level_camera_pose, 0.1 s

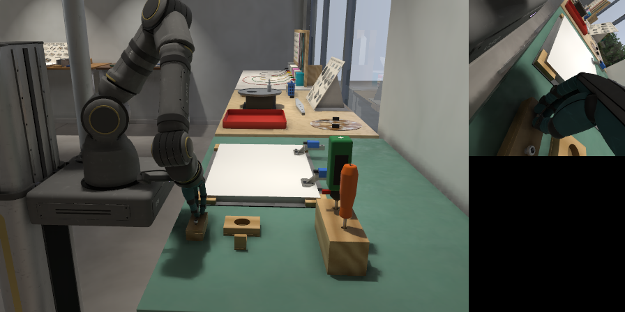R -85 396 833, 10 99 3, 24 -6 97, 4, tips 13 31 104, 20 48 105, 5 48 105. Base. Camera 435, 0 30 95, 100 1 0
R479599458510599503524494597004t500500500i500500500m500500500 B500500500

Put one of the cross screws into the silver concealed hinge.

R479598458510599503524494597002t500501500
